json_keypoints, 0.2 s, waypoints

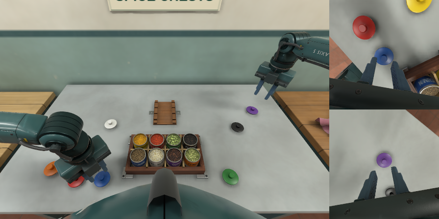R 586 -406 104, 0 0 -100, -70 -71 0, 32. L 283 199 56, 0 0 -100, 71 -71 0, 32. Base. Head 0 46. Camera 110 0 503, 70 0 -72, 0 -100 0
{"right": {"points": [586.3, -406.1, 224.1, 604.7, -387.5, 104.2, 568.2, -424.2, 104.1]}, "left": {"points": [283.1, 199.2, 175.7, 301.4, 180.9, 55.7, 264.8, 217.5, 55.7]}, "base": [0.0, 0.0, 0.000], "head": [-0.001, 0.801]}

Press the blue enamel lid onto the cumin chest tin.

{"right": {"points": [586.1, -406.4, 223.9, 604.6, -387.8, 104.0, 568.1, -424.6, 103.9]}, "left": {"points": [283.1, 198.3, 176.1, 301.4, 180.4, 56.0, 264.8, 216.9, 56.1]}}
